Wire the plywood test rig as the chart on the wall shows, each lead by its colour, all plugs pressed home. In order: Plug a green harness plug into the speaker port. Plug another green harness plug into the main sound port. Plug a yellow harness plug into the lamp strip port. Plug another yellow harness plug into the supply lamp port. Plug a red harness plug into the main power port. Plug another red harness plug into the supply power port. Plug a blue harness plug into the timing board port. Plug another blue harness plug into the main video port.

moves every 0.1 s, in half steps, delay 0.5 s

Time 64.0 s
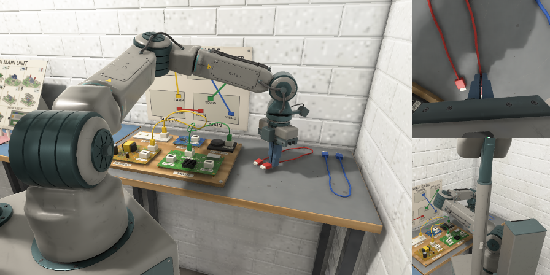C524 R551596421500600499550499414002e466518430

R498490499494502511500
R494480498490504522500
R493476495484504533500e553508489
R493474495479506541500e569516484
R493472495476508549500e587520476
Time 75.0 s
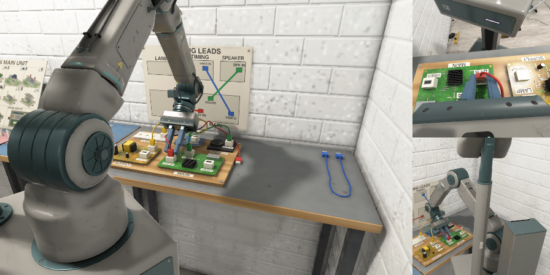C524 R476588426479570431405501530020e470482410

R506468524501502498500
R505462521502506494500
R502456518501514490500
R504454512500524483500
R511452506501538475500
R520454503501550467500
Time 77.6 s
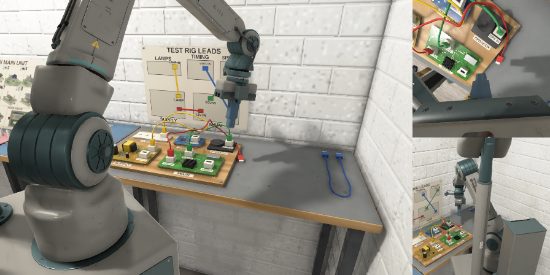C524 R521569430489599490595514529000e465466395

R501522498501502498500
hold
hold
R500500500
R499504502
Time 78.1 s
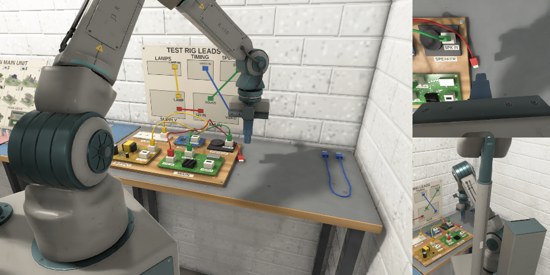C524 R533582430501600499597499476000e467472401

R492514512
R486526521
R486532522
R488534517
R492528510
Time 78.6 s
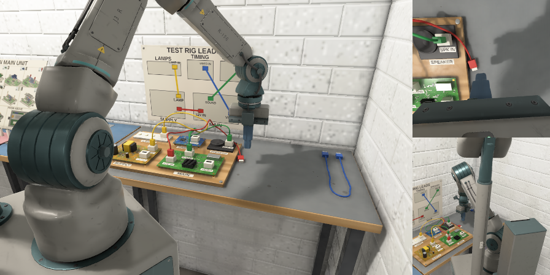C524 R533585429502600500597498475000e468473402

R497524503
R499518502
R500512500
R500506500
R503504499
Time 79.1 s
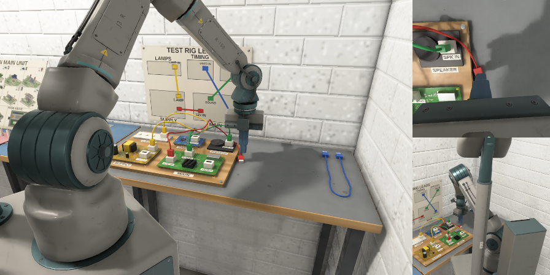C524 R530592434502600500597498476000e468477406

R510502497
R518502496
R527502495
R531502496
R529502497
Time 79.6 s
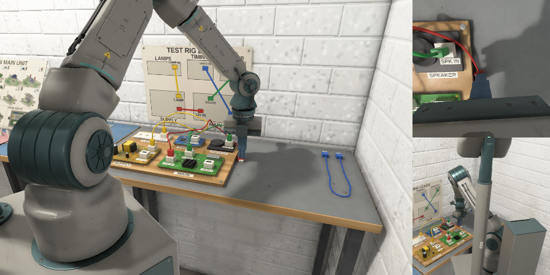C524 R530596435502600500597498476000e469479408

R522498497
R511488498
R500476500498496499533
R492464504489480502500
R487458506480462503500
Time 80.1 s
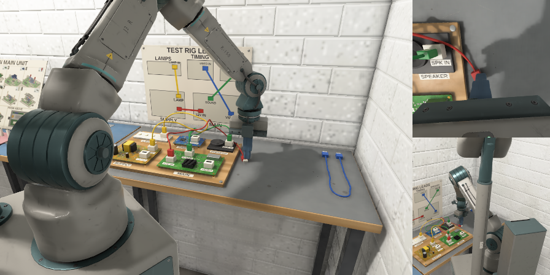C524 R534596434502600500597498476000e472480408

R485458507478454503500
R483464505478458503500
R490478503487476502500
R497494501
hold
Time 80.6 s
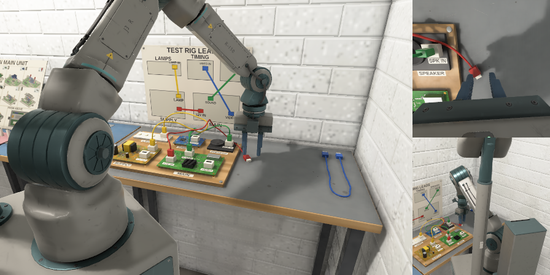C524 R537592433501600496598498482033e472480408

hold
R501522503502490501500
R501544503504480501500
R502552501504478501500
R502550501504480501500
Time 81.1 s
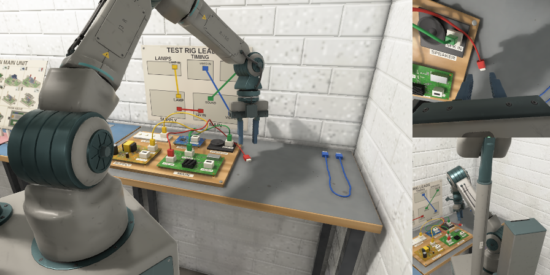C524 R534584435502598482600500510033e468479409

R500540500504488501500
R500528500
R500516500501498498500
R501510498
R501504498500500500500
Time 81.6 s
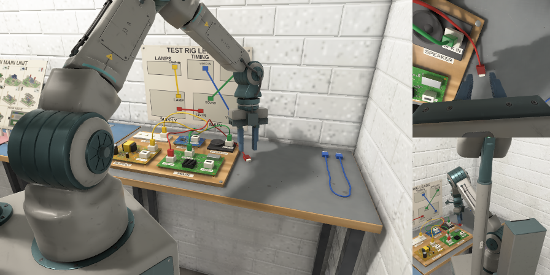C524 R535592435503599484598500521033e470482410

hold
hold
R500502500500500500467
hold
hold
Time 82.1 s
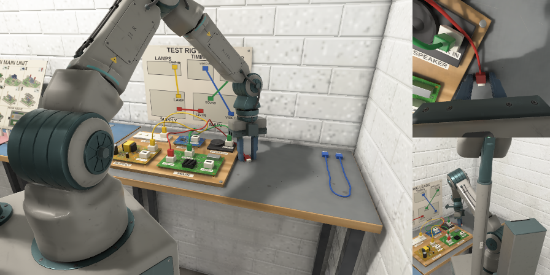C524 R535599435504599486596500527033e472484411

hold
R501500498
R501490498
R501478498
R500466500
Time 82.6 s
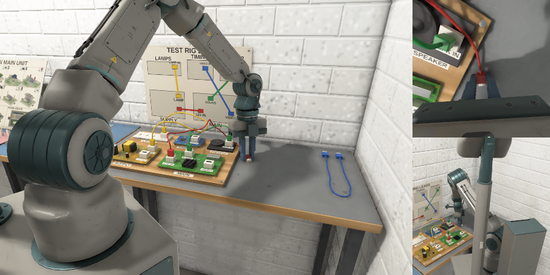C524 R535599435504599486596500527018e473484411

R500462500
R500474500
hold
hold
hold
R500474500
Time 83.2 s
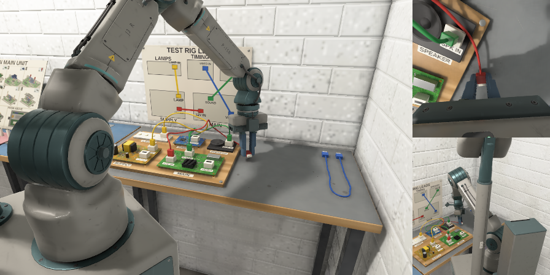C524 R535594435504599486596500527018e472482410

R499446497500498500500
R498414493500490500500
R500396487498480499500
R508392471498468499500
R520406450498458499500
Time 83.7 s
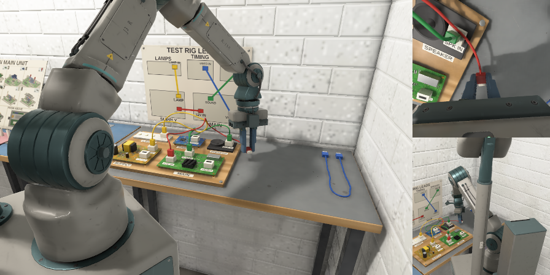C524 R535591435504599486596500527018e471480409

R538462424498454499500
R549526411498454499500
R548578424498454499500
R541600445498456499500
R528606470498466499500
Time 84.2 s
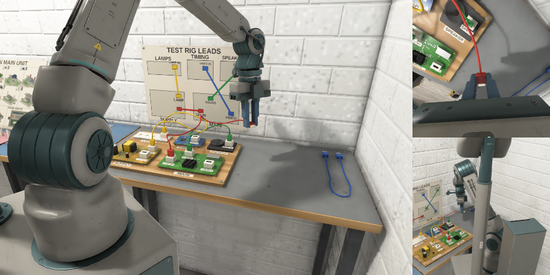C524 R536566430507599487590500544018e466469398

R517600487499476497500
R508578496
R501556498500496500500
R501538498
R500526500
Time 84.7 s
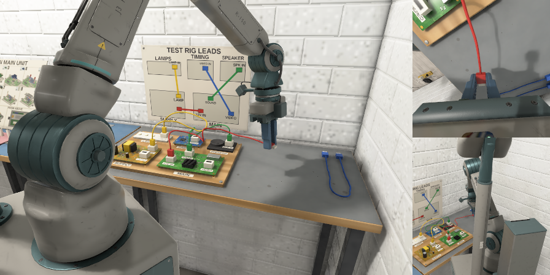C524 R547580411512599489564501577018e475466390

R500514500
R498508499500500500516
hold
hold
hold
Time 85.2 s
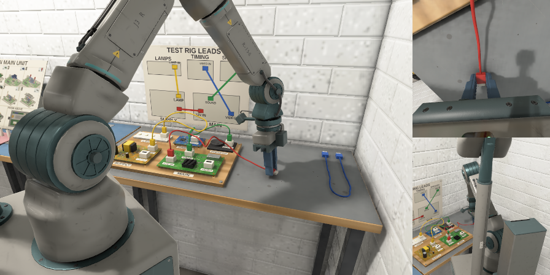C524 R548596410513599489557501582018e484474396

R502496501
R502476501501500498500
R500456500498500495500
R498454499487500483500
R498464499477500469500
